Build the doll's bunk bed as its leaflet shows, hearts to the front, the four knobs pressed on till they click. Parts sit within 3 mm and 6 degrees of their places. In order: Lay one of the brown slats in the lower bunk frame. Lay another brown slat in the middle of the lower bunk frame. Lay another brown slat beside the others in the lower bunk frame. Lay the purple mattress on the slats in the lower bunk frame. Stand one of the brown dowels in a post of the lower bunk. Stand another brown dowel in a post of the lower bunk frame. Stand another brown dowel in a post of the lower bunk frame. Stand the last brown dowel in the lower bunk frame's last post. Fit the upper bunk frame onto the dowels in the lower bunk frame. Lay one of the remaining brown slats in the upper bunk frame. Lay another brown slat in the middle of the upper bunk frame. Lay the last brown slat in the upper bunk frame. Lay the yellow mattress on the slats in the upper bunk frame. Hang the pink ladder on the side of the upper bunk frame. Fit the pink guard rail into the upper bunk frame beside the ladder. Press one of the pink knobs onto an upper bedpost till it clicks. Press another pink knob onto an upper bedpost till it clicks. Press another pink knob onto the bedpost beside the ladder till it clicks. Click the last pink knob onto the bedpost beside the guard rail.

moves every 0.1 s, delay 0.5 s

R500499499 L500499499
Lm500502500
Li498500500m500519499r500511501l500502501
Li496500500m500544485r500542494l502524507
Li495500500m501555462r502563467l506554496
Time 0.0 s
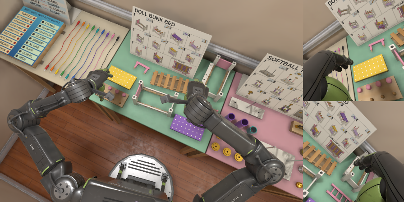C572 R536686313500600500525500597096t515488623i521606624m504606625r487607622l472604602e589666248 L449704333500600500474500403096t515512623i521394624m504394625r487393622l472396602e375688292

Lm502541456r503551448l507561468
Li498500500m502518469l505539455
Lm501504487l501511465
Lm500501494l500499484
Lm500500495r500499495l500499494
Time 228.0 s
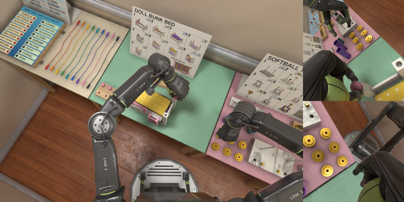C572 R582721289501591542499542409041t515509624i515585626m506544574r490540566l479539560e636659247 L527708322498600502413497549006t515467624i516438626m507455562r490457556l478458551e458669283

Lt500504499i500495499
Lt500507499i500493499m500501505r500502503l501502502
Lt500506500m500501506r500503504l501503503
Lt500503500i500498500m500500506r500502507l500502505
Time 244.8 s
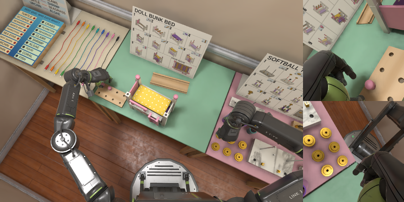C572 R582721289501591542499542409041t515509624i515585626m506544574r490540566l479539560e636659247 L437748356500600500418500443021t515478624i515428626m506457575r490460566l478461559e417692270

L506519495
L505517496
L503512498
hold
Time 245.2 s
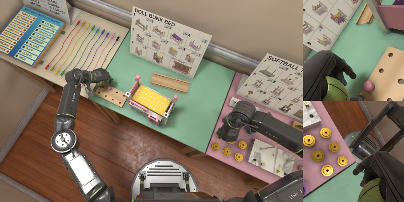C572 R582721289501591542499542409041t515509624i515585626m506544574r490540566l479539560e636659247 L438750355500600500418500443021t515478624i515428626m506457575r490460566l478461559e417692270

L500501499
hold
Lt500495500i500506500
hold
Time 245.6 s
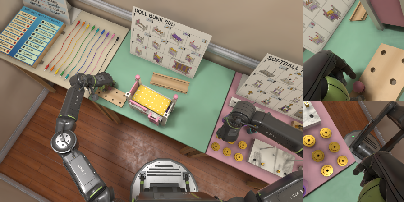C572 R582721289501591542499542409041t515509624i515585626m506544574r490540566l479539560e636659247 L440758354500600500418500443021t515478624i515428626m506457575r490460566l478461559e416695269

Lt500495500i500507500
Lt500496500i500507500
Lt500496500i500507500
Lt500496500
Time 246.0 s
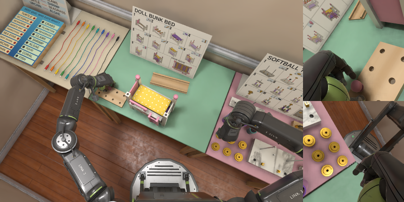C572 R582721289501591542499542409041t515509624i515585626m506544574r490540566l479539560e636659247 L440759354500600500418500443019t515477624i515429626m506457575r490460566l478461559e416695269

Lt500499500i500501499
Lt501495498i502509497m500500499r500500499
Lt501488497i503516495m500500497r500500497l501500497
Lt501483494i503519493
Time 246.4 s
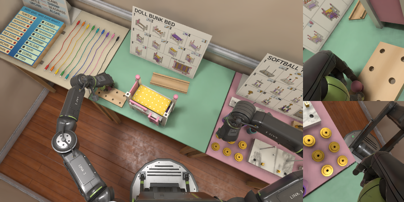C572 R582721289501591542499542409041t515509624i515585626m506544574r490540566l479539560e636659247 L440759354500600500418500443010t515472624i515437626m506457575r490460566l478461559e416695269

Lm500500497r500500497
Lt502482495i503517494m500500497r500500497l501499497
Li503517494m500500497
Lm500500497r500500497
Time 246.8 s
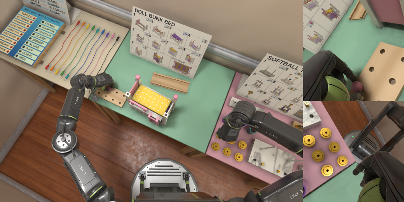C572 R582721289501591542499542409041t515509624i515585626m506544574r490540566l479539560e636659247 L440759354500600500418500443008t515471624i516440626m506457573r490460565l478461559e416695269

Lm500500497r500500497l500500498
L500494499
L500487498m500500497r500499497l500500498
L498484493500504500500
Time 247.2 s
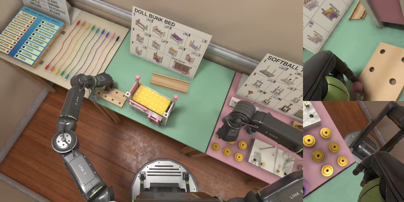C572 R582721289501591542499542409041t515509624i515585626m506544574r490540566l479539560e636659247 L440759354500600500418500443007t515470624i517440626m506457570r490460561l479460555e416695269

L495485485500511500500m500500497l500499499
L493487477500518500500
L492487471500523500500t503483495m500499498r499499499l500499499
L493486469500526500500
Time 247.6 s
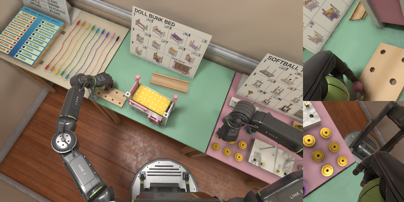C572 R582721289501591542499542409041t515509624i515585626m506544574r490540566l479539560e636659247 L439756354500600500418500443007t515470624i516440626m506456566r490460558l479460553e415694269

L496485469499528500500
L499485471499528500500r500498499l500499500
L502486473499528500500
L504486473499528500500
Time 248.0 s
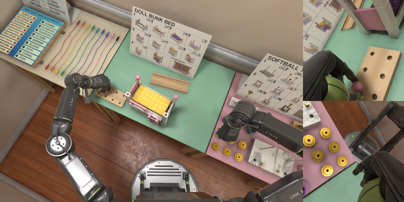C572 R582721289501591542499542409041t515509624i515585626m506544574r490540566l479539560e636659247 L436751345500600501406500465007t515470624i516440626m507456563r490459557l478459552e412692265

L506485475499528500500
L508485476499528500500
L510485478499528500500
L512486479499527500500
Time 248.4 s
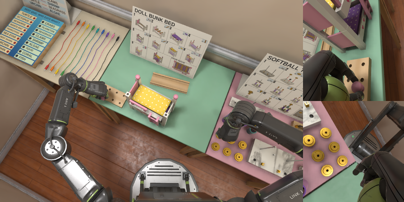C572 R582721289501591542499542409041t515509624i515585626m506544574r490540566l479539560e636659247 L435745332500600501400500506008t516470624i516440626m507455563r490457556l478458551e410690264

L513486480499528500500e506491504
L514486481500528500500e506491505
L515487483499527500500e508491506
L516487484499527500500
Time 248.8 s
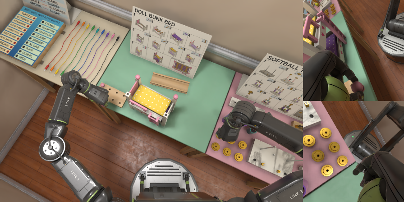C572 R582721289501591542499542409041t515509624i515585626m506544574r490540566l479539560e636659247 L438739322500600500411500547008t516470624i516440626m507455563r490457555l478458551e410688264

L517487485500528500500e509488506
L518487486500528500500e511481505
L517487487499527500500e515474506
L518488487499527500500e516475506
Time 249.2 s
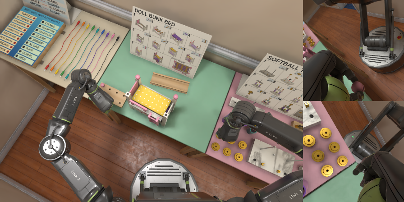C572 R582721289501591542499542409041t515509624i515585626m506544574r490540566l479539560e636659247 L444733314500600500438500579008t516470624i516440626m507455563r490457555l478458551e412684265

L518488488500527500500e516476505
L518488488500527500500e516480505
L519488488499527500500e518479504
L519489489499528500500e518480503
